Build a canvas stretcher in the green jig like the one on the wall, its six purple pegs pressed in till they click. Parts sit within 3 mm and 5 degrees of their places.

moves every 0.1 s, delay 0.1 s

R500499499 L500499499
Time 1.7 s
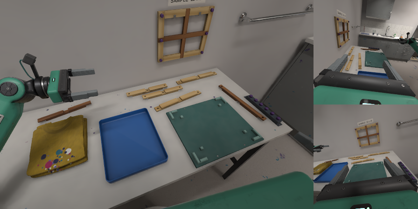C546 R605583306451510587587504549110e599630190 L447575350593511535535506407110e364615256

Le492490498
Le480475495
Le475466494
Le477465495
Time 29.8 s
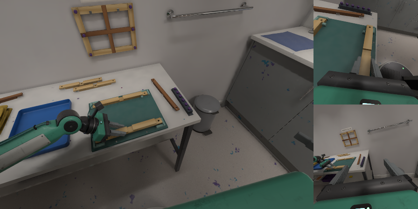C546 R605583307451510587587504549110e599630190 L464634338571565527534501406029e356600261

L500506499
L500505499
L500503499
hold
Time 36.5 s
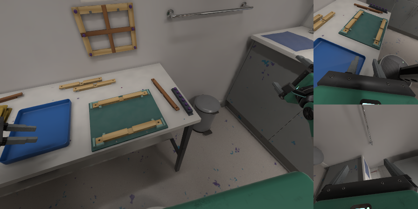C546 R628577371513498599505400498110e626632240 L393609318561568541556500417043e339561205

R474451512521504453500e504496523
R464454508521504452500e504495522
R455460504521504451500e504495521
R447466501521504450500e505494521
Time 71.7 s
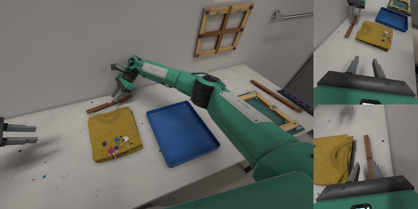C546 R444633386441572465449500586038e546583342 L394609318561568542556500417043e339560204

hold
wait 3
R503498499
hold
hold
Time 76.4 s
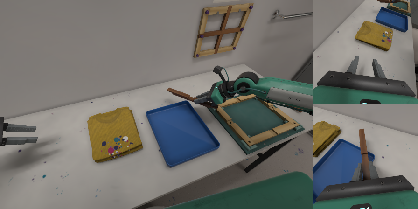C546 R551619370441572537553500585021e650564290 L394609318561568542556500417043e339561205

R554500490500514500500
R555500491500515499500
R555499490500515499500
R555500490500514500500e508490458
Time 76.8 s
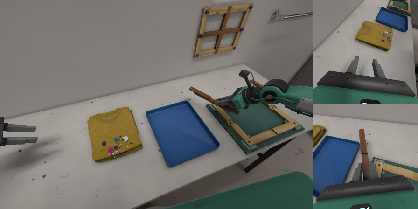C546 R575620366451572549571499571021e657558270 L393609318561568542556500417043e339561205

R555500490500514500500e506493459
R555499490500515500500
R556499490500515500500
R555502489500514500500
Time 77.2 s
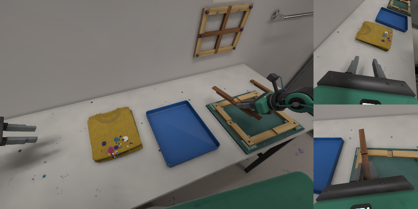C546 R600620361463572559585500553021e659554251 L393609318561568542556500417043e339561205

R552506490500513500500
R548513491500512500500e499496479
R534522493500508500500e499500493
R518527496500504499500e500502505
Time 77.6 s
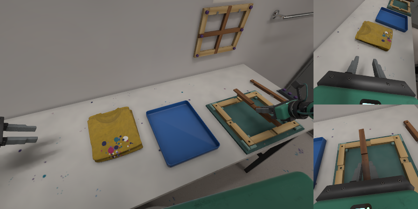C546 R621624358474571565593500537021e659550239 L393609318561568542556500417043e339561205

R507523498500502499500
R502513499
R499506499
hold
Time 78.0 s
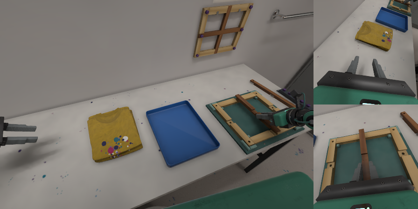C546 R624633357476572565594499535021e659550241 L393609318561568541556500417043e338561205

R500500499
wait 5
R499499499
hold
R499499499
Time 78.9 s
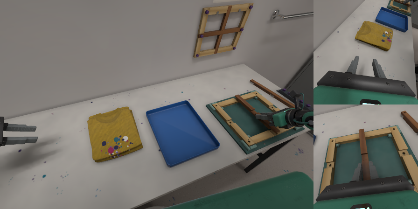C546 R624633357476572565594499535021e659550242 L393609318561568541556500417043e339561205

hold
hold
R501501498499500500500
R501503498498500499500
R501505498
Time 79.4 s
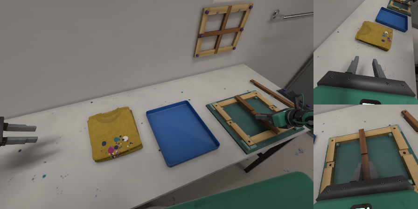C546 R624634357477573565594499535021e659550242 L393609318561568542556500417043e339561205

R501506499
R500505500
R499503501
R500502501501500500500
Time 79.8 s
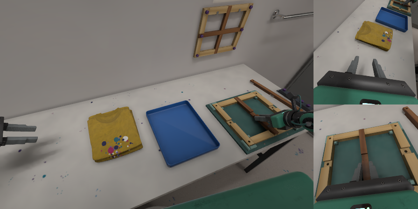C546 R624636357477573564594499535021e659551243 L393609318561568541556500417043e338561205

R500503499502500501500
R500503499
R500503499501500500500
R500502498501500500500
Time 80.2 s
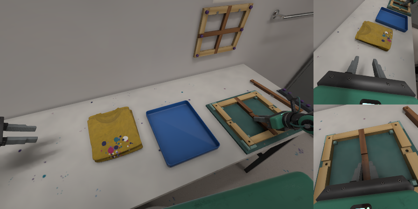C546 R624638357476572565594499535021e659551244 L393609318561568541556500417043e338561205

hold
hold
R500500499500500500514
R500499499
hold
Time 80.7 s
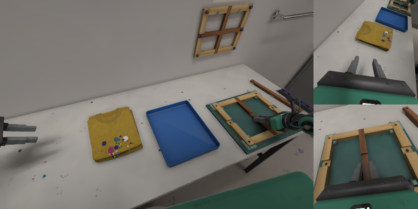C546 R624638357477572566594499534033e659551244 L393609318561568542556500417043e339561205

R500498499
hold
hold
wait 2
R502485501
